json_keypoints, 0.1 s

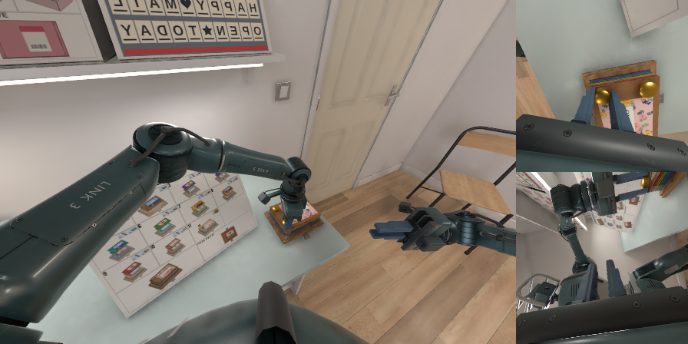R 359 -261 196, -11 99 2, 1 2 -100, 16. L 461 -66 68, -2 1 -100, 99 10 -2, 24. Base. Head 4 39. Camera 115 6 555, 78 5 -63, 7 -100 0
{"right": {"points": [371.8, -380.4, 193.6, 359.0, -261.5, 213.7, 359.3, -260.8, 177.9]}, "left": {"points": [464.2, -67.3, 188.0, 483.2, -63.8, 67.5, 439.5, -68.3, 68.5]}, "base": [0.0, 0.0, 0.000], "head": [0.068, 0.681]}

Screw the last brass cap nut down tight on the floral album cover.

{"right": {"points": [371.9, -380.8, 193.5, 359.1, -261.8, 213.6, 359.4, -261.1, 177.7]}, "left": {"points": [464.0, -67.2, 188.0, 479.4, -66.2, 67.6, 443.3, -66.1, 68.4]}, "head": [0.068, 0.678]}
